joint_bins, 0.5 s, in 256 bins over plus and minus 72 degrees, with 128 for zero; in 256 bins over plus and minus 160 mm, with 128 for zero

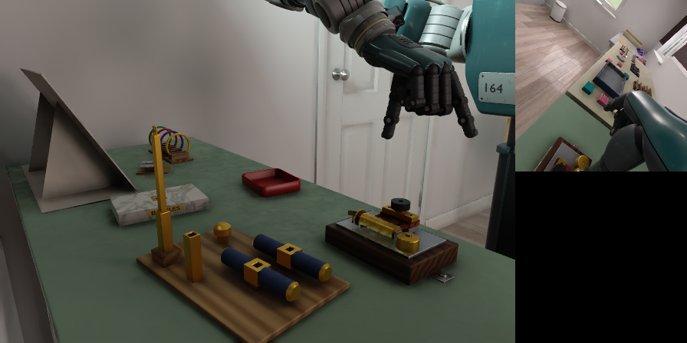R joints 117 42 -114 117 -42 38 136, 402 36 1030, -3 16 -99, -8 98 17, 72, tips 15 -12 123, 16 105 124, 6 43 74, -10 40 67, -22 39 60. Torso joints 659. Base. Camera 905 354 1143, -55 -79 -29, -82 58 -2

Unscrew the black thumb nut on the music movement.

131 127 125 127 119 138 130 190 128 128 128 128 128 128 128 128 128 128 128 128 128 128 128 128 128 128 128
